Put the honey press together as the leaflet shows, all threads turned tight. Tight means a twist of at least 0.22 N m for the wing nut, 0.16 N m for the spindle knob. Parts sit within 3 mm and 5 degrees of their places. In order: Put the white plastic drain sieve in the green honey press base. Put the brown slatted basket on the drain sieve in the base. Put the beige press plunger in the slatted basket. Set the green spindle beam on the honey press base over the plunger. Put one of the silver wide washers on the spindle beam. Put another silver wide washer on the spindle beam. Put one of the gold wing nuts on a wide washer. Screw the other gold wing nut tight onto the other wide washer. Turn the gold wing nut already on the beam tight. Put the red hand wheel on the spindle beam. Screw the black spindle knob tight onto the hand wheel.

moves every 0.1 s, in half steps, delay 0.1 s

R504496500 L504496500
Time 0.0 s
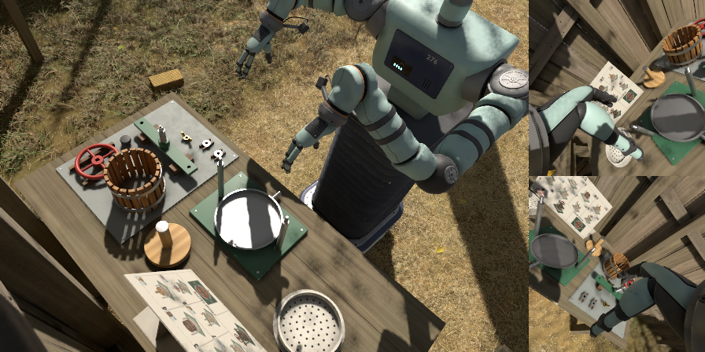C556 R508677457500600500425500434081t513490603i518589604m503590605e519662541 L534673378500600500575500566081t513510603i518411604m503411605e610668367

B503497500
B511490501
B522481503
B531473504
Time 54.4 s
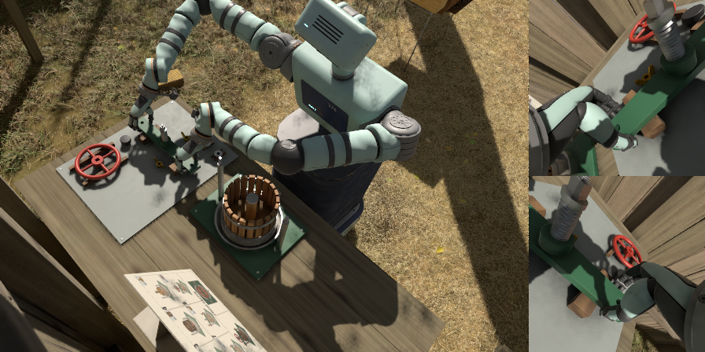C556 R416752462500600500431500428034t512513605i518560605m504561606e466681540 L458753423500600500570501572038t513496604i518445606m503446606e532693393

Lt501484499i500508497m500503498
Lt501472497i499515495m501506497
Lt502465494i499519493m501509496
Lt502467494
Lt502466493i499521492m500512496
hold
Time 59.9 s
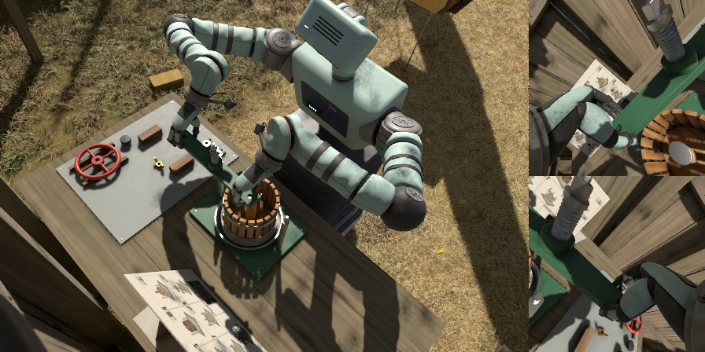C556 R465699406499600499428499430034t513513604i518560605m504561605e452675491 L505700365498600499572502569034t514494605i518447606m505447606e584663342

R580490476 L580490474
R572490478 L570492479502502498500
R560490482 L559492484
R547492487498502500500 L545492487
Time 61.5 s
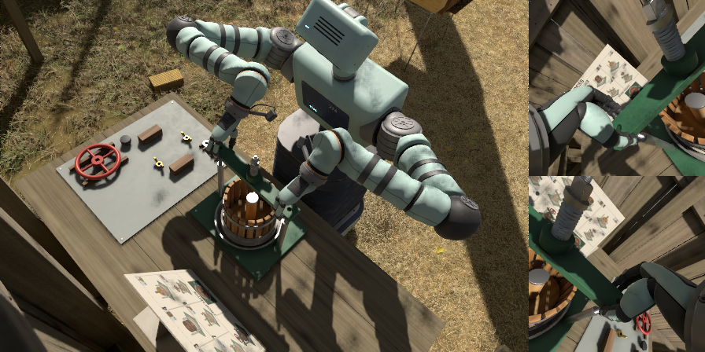C556 R488700399497600497428495431034t514513604i518560605m504560605e458665474 L527700358496600496572506569034t514494605i518447606m505447606e611664339

R502512504e492526497 L502512504
R502516504e493526495 L502514504
R502518502e495520494 L503516506
R502514504e496518496 L502514504
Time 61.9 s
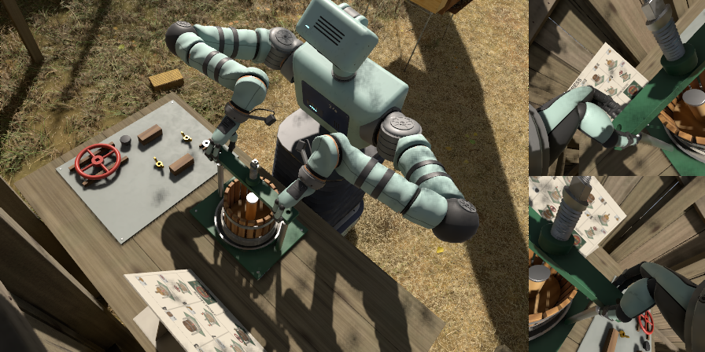C556 R487705399496600496428494431034t513513604i518560605m504561605e457669474 L527705358495600495572507569034t514494605i518447606m505447606e611665338

R502510504e496516498 L500510504
R502510504e496516498 L503510506
R502514504e498516496 L503514506
R502514502e498514496 L500514502
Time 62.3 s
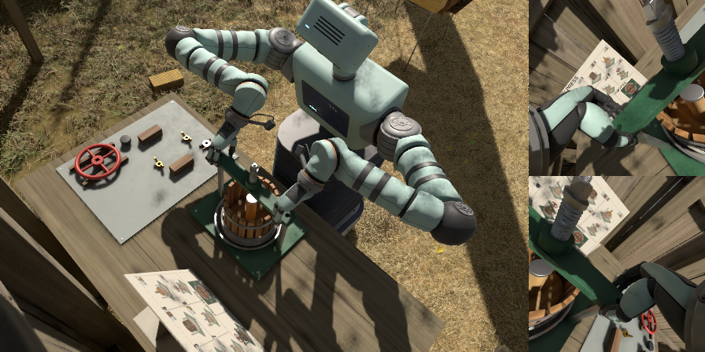C556 R488709400496600496428494431034t513513604i518560605m504561605e456673473 L527710358495600495572507569034t514494605i518447606m505447606e611667337

R502510502e496516498 L502510502
R502506502e498510498 L502506504
R502502504 L502502504
R502498504 L503498506
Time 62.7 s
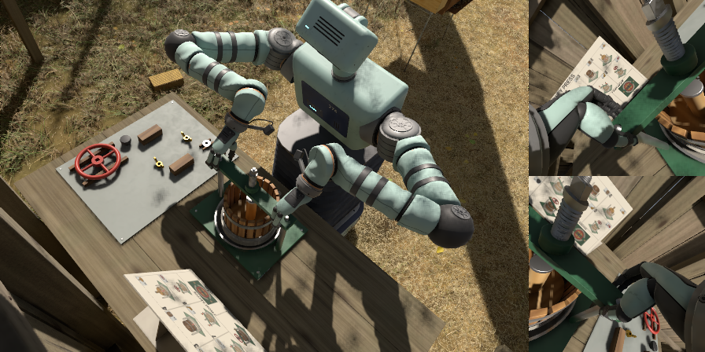C556 R487713399496600496428495431034t513513604i518560605m504561605e455675473 L527714358495600495572507569034t514494605i518448606m505447606e610669337

hold
hold
hold
R502494502500500500500t505530491i498483495m500488495
Rt503517498i498494500m500486493 Lt501466492m499511495
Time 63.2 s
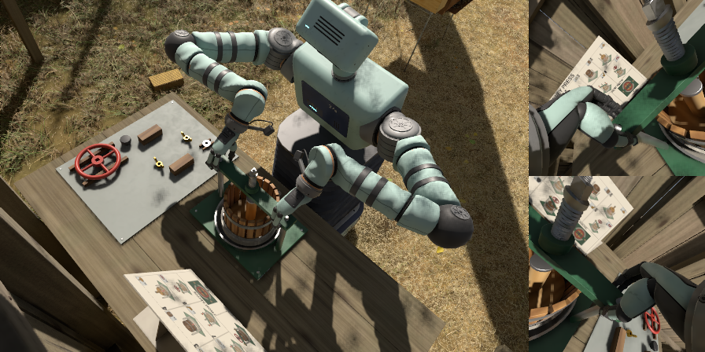C556 R487714399496600496428495431034t513513604i518560605m504560605e455676473 L527714358495600495572507569034t514494605i518447606m505447606e610670337

Rt502503502i497511502m500479479
Rt501487501i498522500m501475467
Rt500482499i498526498m500479464
Rm498480466 L502492504
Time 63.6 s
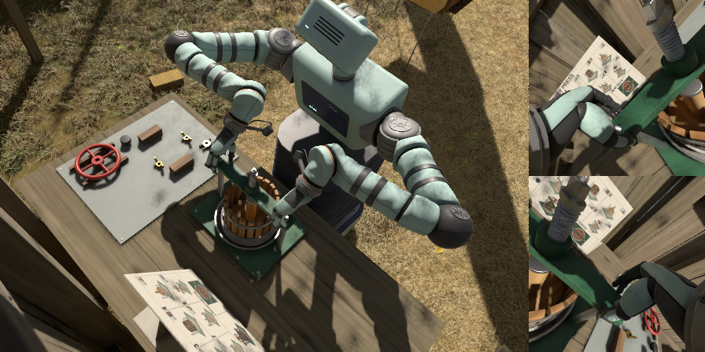C556 R486714398496600496428494431047t513505606i516573607m505555595e455676473 L527714358495600496572506569034t514494605i518448606m503448606e610670337

Rt499487497i498509498m501492479
Ri498505498m501498494
Rm501500497
Rt500498500m500500498
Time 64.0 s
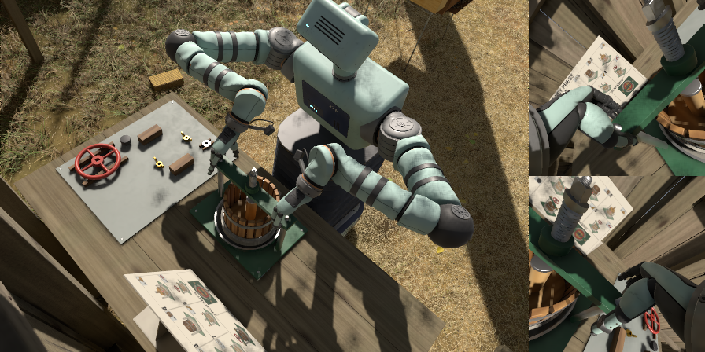C556 R488714399496600496428495431059t513490603i513587604m505536564e455676473 L527714358495600496572506569034t514494604i518448606m503448606e610670337

hold
hold
hold
hold
Ri500500501
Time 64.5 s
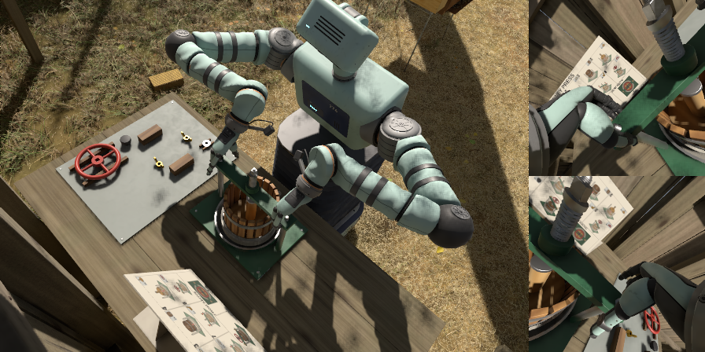C556 R488714399496600496428495431061t513489603i513589603m505536562e455676473 L527714358495600495572506569034t514494604i518448606m503448606e610670337

hold
Lt500466493
R500494504t500505501i500493501 L500498502t500475497i499515495m500508497
R497480506500498500500t500509501i500487495 L502498504t500491500i500505499m500503499
R489468507500494500500t500512496i500485490 L503496506t500501500i500499500m500499500
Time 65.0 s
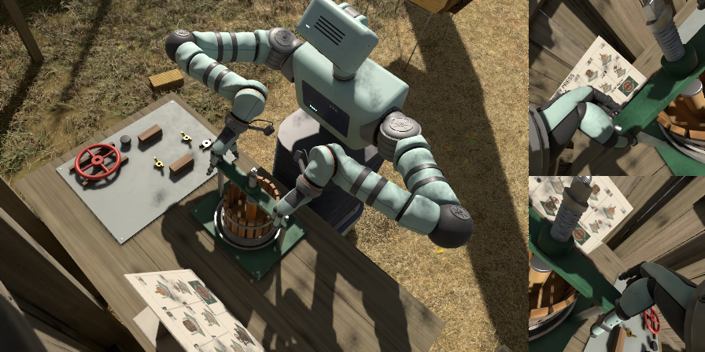C556 R487713399496600496428495431059t513490603i513587604m505536562e455675473 L527714358495600495572507569034t513494605i518448606m503448606e610670337

R475476511500482500500t500512491i500487487 L505496506t500501500i500499500m500499500
R464490518500470500500t500510488i501490491 L505496508t500501500i500498500m500498500
R461502528500466500500t500510489i501490496 L505496508t500502499i500499499m500498499
R466508536500464502500t500510494i500497499 L505498508t500504499i500495499m500494499
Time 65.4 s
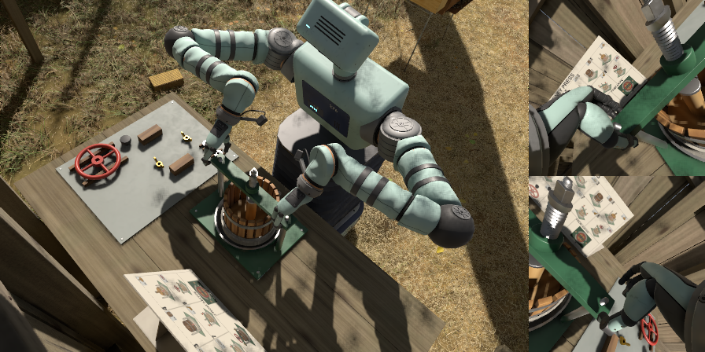C556 R482709401497600496438495422035t513505597i513568593m505536562e453679481 L528714359495600496572506569039t513496605i518444606m503445606e610670337

R476512539502464502500t500507497i500496500 L507498507t500505499i500484498m501484498
R486518540502464500500 L507492505t499508500i499477498m501477498
R492522541502464500500t500500499i500498499 L504476502t499508500i499478498m501480499
R495528545502464502500t501506499i501493498m500500498 L504462496t499504501i500490500m500490500
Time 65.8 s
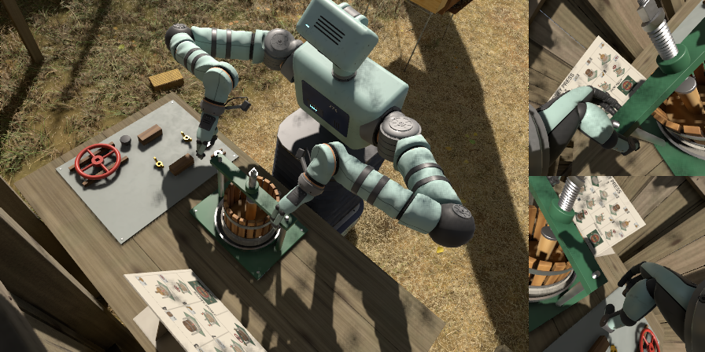C556 R476714411498600496465496406022t513515591i514562592m505536562e451689500 L529713360496600496572506569064t513503604i518426605m504426605e611669337

R499534548502464502500t501502500i500499500m500501500 L510460479500508500500t500499501i500499501m500498501
R503540548502464500500t500503499i500496499m500500499e511536563 L518466458502516498500t500496501
R506538540502464500500t500499500i499503501m500500501 L525470435502522496500t500495500
R505532532502466500500 L530474422502526496500
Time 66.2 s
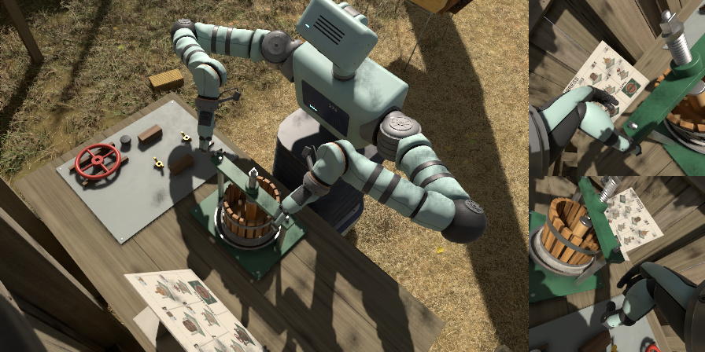C556 R476722421498600497492497400018t514518590i514559591m505537562e453696514 L531706353497600497578505562070t513503605i518421605m504421605e622668339

R505532530502464500500t500499501 L532474418502528498500
R507534529502464500500i500501500 L534474418502530498500t500499500
R507534529502464500500 L532474420500530496500
R507536529502464500500 L529476427500526496500
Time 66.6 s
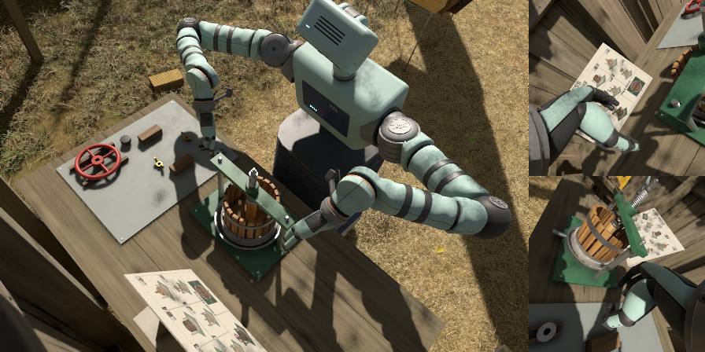C556 R477729426499600497516497401020t513517591i514561592m505537562e455698521 L537701337498600500589502546067t513500604i517421606m504421605e632669342

R507538531502464502500 L522480443500520498500
R509540531502464502500 L516486462500514498500
R511540531502464500500 L508492483500508498500
R511540533502464500500
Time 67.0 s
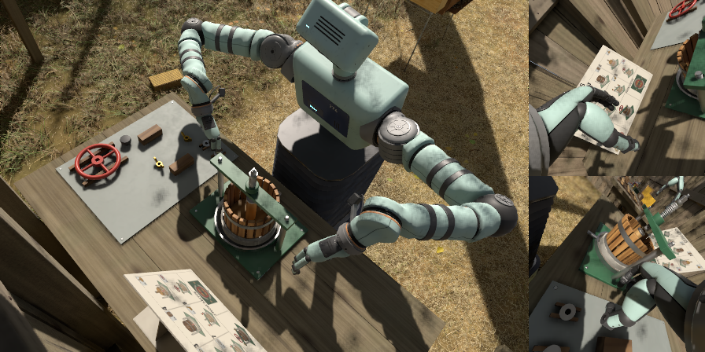C556 R478738433499600498543499410020t513517591i514561591m505537562e458703526 L542697324500600501595500532067t513500605i517421606m504421605e635669343

R509538531502466500500
R509536529502468500500
R508530523502474502500
R506520517500482502500
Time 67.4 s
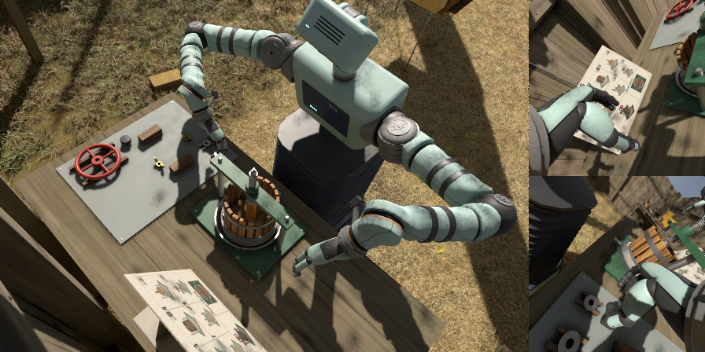C556 R481749440500600499567500426020t513517591i514561591m505537562e460708529 L542697323500600500595500531067t513500605i517421606m504421605e635669343

R503508510500490500500
hold
hold
hold
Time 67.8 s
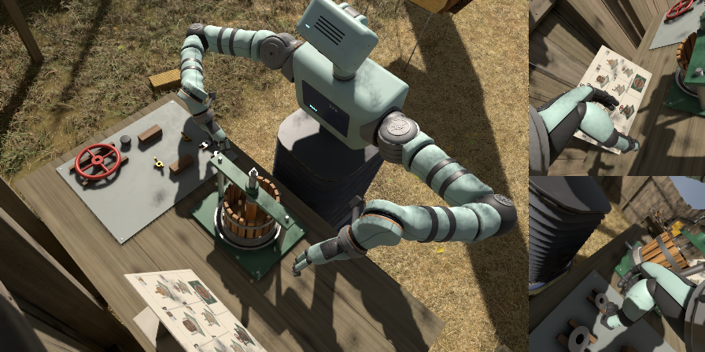C556 R481751442500600500572500430020t513517591i514561591m505537562e460709529 L542697323500600500595500531067t513500605i517421606m504421605e635669343

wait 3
R498498502 L498498502
L498498504
hold
L502496502
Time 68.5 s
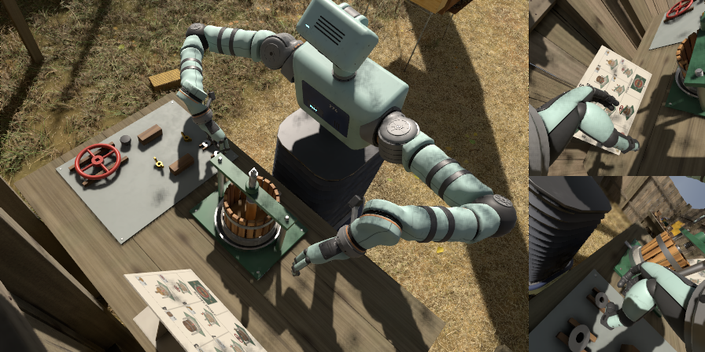C556 R481751442500600500572500430020t513517591i514561591m505537562e460709529 L542697323500600500595500531067t513500605i517421606m504421605e635669343

hold
R502500502
R502508500
R502520500
R500526502
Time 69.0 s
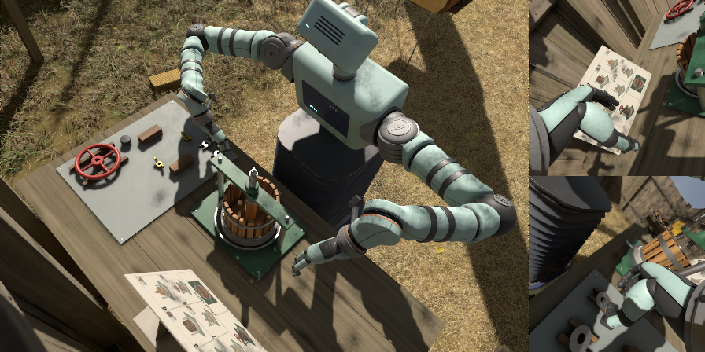C556 R481753442500600500572500430020t513517591i514561591m505537562e460710529 L542697323500600500595500531067t513500605i517421606m504421605e635669343

R502528502
R502526502502500500500
R500518502
R500508502
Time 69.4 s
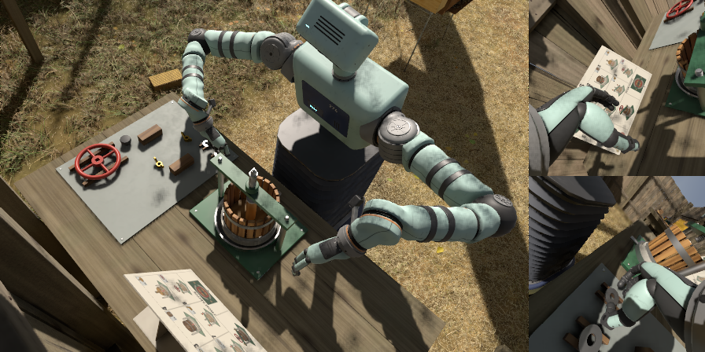C556 R481759442500600501572500430020t513517591i514561591m505537562e461714529 L542697323500600500595500531067t513500605i517421606m504421605e635669343

hold
hold
Rt500503500i500498500
R502500500t501505499i501495500
hold
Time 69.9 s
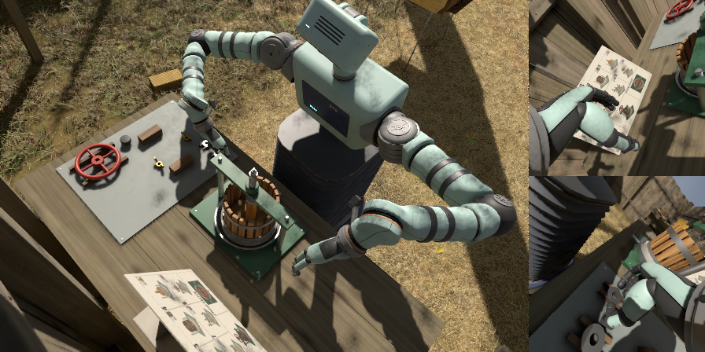C556 R481760442500600501572500430018t513518591i514561591m505537562e461714529 L542697323500600500595500531067t513500605i517421606m504421605e635669343

R500498502t501504500i501495500
Rt500501500i500495500
Rt500499500i500499500
Rt500501499i500497498m500500498
Rt500502499m500500497
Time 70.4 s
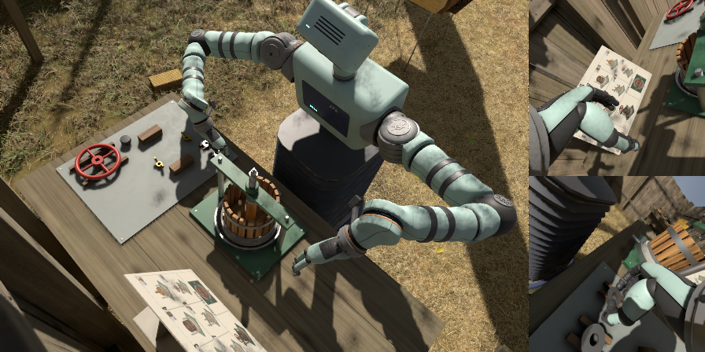C556 R481760442500600501572500430014t514520590i514556591m505537562e461715529 L542697323500600500595500531067t513500605i517421606m504421605e635669343

Rt500505499i500496499
R502494500i501495499m500500497
R509478493t500503499i501496499m500500497
R518458484498502500500
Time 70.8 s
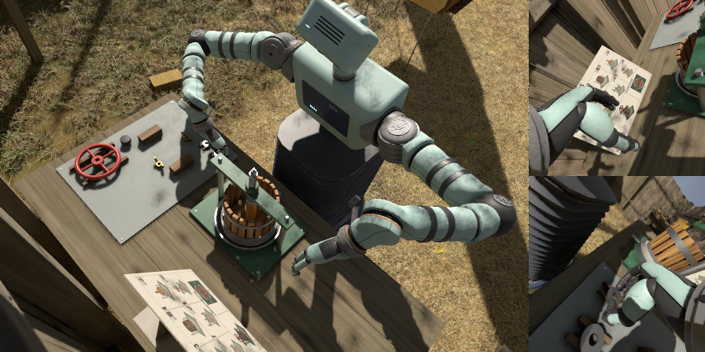C556 R481760441500600501572500430013t514521591i514556592m505537559e461714529 L542697323500600500595500531067t513500605i517421606m504421605e635669343

R535442468500506500500m500500498
R549434453500508500500e478496442
R557430446498508500500m500501499e476498426
R558430444500508500500t500504498i500495498m500501498
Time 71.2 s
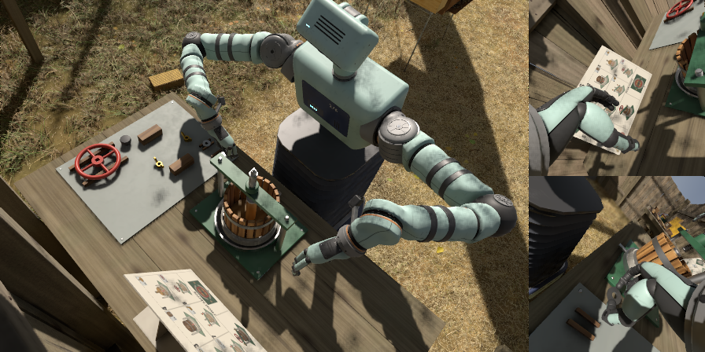C556 R489747433499600500568501427013t514521591i515556592m505537556e458712521 L542697323500600500595500531067t513500605i517421606m504421605e635669343

R558430444500510500500i500494498
R558428444498510498500t500505498i501493497m500500498
R557430446498510498500t500506498m500500498
R556430444498510498500t500507497i501492496
